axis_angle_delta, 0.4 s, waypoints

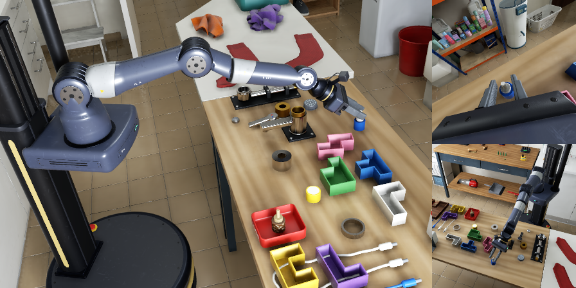R 893 208 865, 80 8 -59, 11 -99 1, 32. Camera 778 -1106 1750, -22 77 -60, 98 19 -10

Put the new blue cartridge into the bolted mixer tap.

position: 0.0 0.1 -0.3
